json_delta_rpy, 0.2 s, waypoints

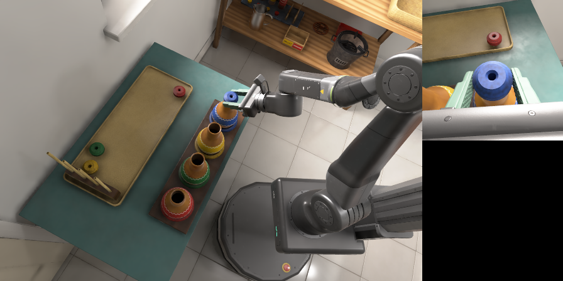R 358 -380 187, 69 -40 -60, -50 -87 0, 51. Base. Camera 524 130 991, -11 -39 -91, -99 -1 13

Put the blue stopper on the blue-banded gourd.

{"arm": {"position": {"x": 0.3, "y": -0.1, "z": -0.5}, "grip": 0.63}, "base": {"forward": 0.1, "left": 0.1, "turn_left": 0.0}}
